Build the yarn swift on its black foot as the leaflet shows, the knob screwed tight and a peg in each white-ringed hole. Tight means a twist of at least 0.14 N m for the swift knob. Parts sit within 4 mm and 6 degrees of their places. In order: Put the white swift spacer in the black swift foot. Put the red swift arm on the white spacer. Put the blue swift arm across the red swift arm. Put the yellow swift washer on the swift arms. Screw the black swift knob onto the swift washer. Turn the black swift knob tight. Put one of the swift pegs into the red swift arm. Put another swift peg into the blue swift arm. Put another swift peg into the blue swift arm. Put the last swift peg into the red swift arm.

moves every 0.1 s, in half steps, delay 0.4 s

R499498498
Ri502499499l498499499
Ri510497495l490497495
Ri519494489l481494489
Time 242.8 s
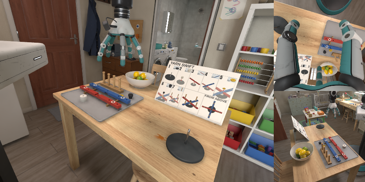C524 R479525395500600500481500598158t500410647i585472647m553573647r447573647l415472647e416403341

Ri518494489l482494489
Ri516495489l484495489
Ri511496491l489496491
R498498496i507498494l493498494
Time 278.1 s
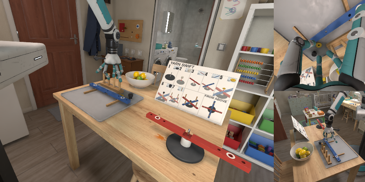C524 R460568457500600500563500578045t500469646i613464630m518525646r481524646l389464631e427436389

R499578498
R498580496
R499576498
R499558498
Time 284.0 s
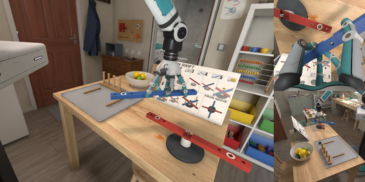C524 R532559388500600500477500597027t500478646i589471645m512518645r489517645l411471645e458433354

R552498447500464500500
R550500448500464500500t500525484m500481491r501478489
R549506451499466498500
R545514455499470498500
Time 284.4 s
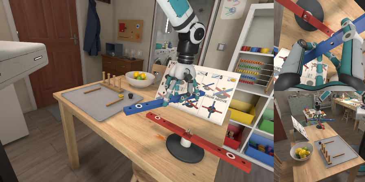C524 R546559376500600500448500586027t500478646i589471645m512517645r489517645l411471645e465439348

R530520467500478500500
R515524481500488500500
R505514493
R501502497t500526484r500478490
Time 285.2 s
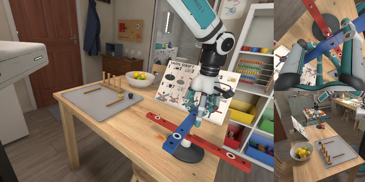C524 R559565363500600500424500565027t500478646i589471645m512517645r488517645l411471645e473450342

R496532497496500500500
R496548497495500503500
R499554498494502501500
R497544499
R497524499
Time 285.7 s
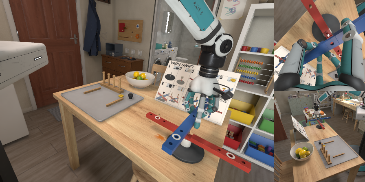C524 R559569363500600499424501565027t500477646i589471645m512517645r488517645l411471645e474453343

R496508497
hold
hold
Rm502481491r498478490
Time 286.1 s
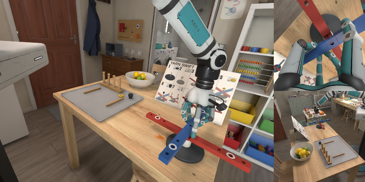C524 R559578363499600496425502566027t500477646i589471645m512517645r488517645l411471645e476459344

R499498498
R499502498
R499508498
R499510498m503481492
R499510498
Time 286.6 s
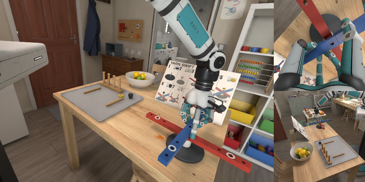C524 R559579363500600496425502566027t500477646i589471645m512517645r488517645l411471645e477459344

R499504498500498500500
hold
hold
R499508498
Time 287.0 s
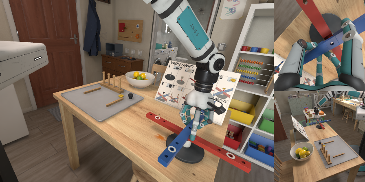C524 R559581363499600496425502566027t500477646i589471645m512517645r488517645l411471645e477461345

R497518499
R497518499t500527483m504481492r497479491
R499514498
hold
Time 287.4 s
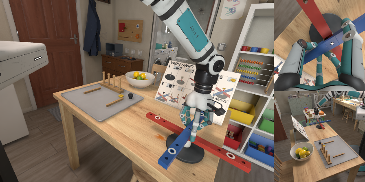C524 R559582363500600496424502565027t500477646i589471645m512517645r488517645l411471645e477462345

hold
R497496499
hold
R499498498
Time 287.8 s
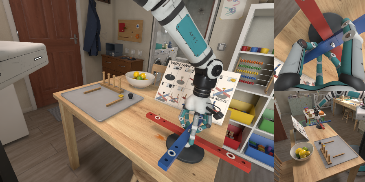C524 R559586363499600496424502565027t500477646i589471645m512517645r488517645l411471645e478465345

R499504498
R497508499
R497506499m505481493r496478491
hold
hold
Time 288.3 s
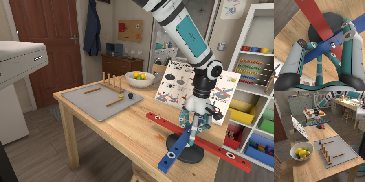C524 R559586363500600496424502565027t500477646i589471645m512517645r488517645l411471645e478465345

hold
Rt500514493m501491497r499489496
Rt500501500m499500500r500499500
Rt500499500m501500500r499500500
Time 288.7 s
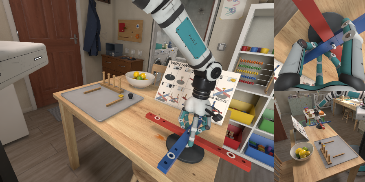C524 R559588363499600496424502565027t500477646i589471645m513517645r488517645l411471645e478466345

Rm501500500r499500500
Rt500500499m502500500r498500500
R498500496t500500499m502501500r498501500
Rt500498500m503502500r497502500
Rt500498500m503502500
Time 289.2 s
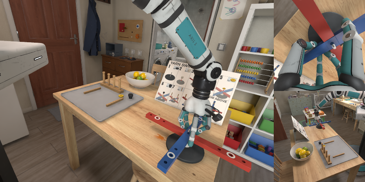C524 R559588363499600496424502565030t500475647i589471645m512518646r488518646l411471645e478466345

Rm503502500
Rt500500499m503502500
R500488500t500501500r500500499
R502468504
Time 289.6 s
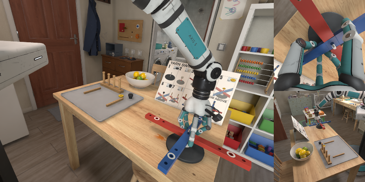C524 R559588363499600496424502565034t500473646i589471645m514520645r485520646l411471645e478466345

R500442509500498500500m500500501
R491422513500496500500i503499499l497499499
R472428530500492500500t500499500i513496493r499501501l488496493
R449454555501486502500i517495489m500501500r499502501l487496492
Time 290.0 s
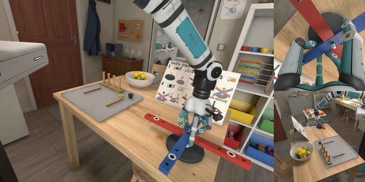C524 R559586363499600496424502565036t500473646i589471645m516521645r485521646l411471645e478465345

R435476571501480502500i515495489l487496492
R432486575501478502500m501501501l489497493
R432490575503478501500i507498494r499501501l491497494
R431492573503478501500i505498496l493498494
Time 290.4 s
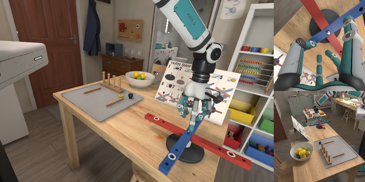C524 R553572371499600496420502560037t500473646i600468639m516521646r485521646l402468640e472452348

R431490573501478502500
R431490575501478502500l497499497
R431490575503478501500l497499497
R432490575503480501500
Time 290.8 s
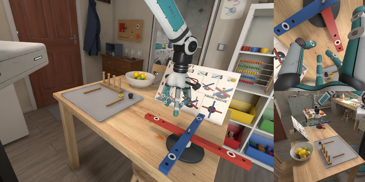C524 R538570388500600497411501546039t500473646i611464631m517522647r484523647l390464632e465444356

R432490575501480502500
R431490573501478502500l497499497
R431490573503478501500
R431490573503478501500
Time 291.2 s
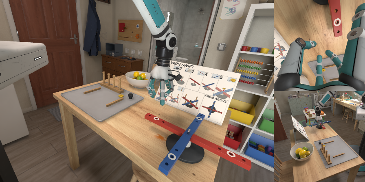C524 R525568403500600497405501532040t500473646i613463629m517522647r483523647l389464631e459440362

R431490575503478501500
R432490575503480501500
R432490575501480502500
R432490575500478500500
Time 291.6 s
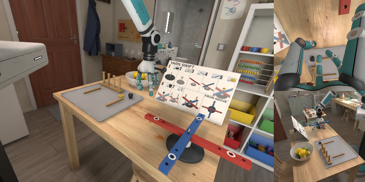C524 R508566422500600498401500514040t500473646i613463629m517522647r483523647l389464631e450437372

R431492573502478499500
R431490573503478501500
R433494572503480501500
R436504568503480501500
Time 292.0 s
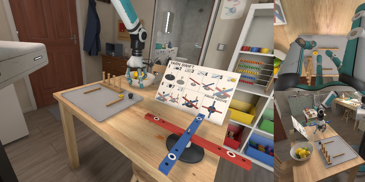C524 R493565439500600498400500497040t500473646i613463629m517522647r483523647l389464631e442437379

R450514552503484501500
R471520531500492500500
R488518511500496500500
R496508502
